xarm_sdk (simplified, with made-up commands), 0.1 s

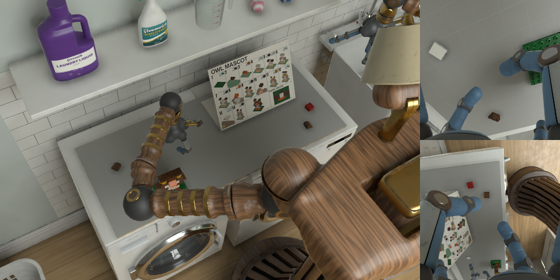R 474 -476 440, 0 0 -100, -62 79 0, 44, tips 0 -32 179, 143 0 160, 0 32 179, -145 0 158. L 644 298 116, -2 0 -100, -93 -37 2, 44, tips 0 32 163, 144 0 159, 0 -32 162, -146 0 157. Base. Camera -266 742 1674, 46 -32 -83, -50 -86 5
right.set_servo_cartesian([474.1, -476.0, 439.5, 179.9, -0.1, -141.9])
right.set_gripper_position(192)
right.move_thumb(0.0, -31.7, 178.6)
right.move_index(143.2, 0.0, 160.1)
right.move_middle(-0.4, 32.0, 178.8)
right.move_ring(-145.1, 0.0, 158.5)
left.set_servo_cartesian([643.6, 298.1, 115.8, 178.9, 0.3, -68.0])
left.set_gripper_position(193)
left.move_thumb(0.0, 31.8, 162.7)
left.move_index(144.1, 0.3, 159.3)
left.move_middle(-0.4, -32.2, 162.4)
left.move_ring(-146.0, -0.1, 157.5)
base.move(0.0, 0.0, 0.0)

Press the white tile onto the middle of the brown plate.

right.set_servo_cartesian([474.1, -476.2, 438.7, 179.8, 0.0, -141.9])
right.move_thumb(0.0, -31.8, 178.6)
right.move_index(146.6, 0.0, 156.7)
right.move_middle(-0.4, 32.2, 178.8)
right.move_ring(-146.8, 0.0, 157.6)
left.set_servo_cartesian([689.4, 273.3, 84.3, 179.9, 0.2, -65.5])
left.move_thumb(0.0, 31.6, 162.8)
left.move_index(146.6, 0.3, 156.9)
left.move_middle(-0.4, -32.3, 162.3)
left.move_ring(-145.9, -0.1, 157.6)
base.move(-0.1, 0.1, 0.0)
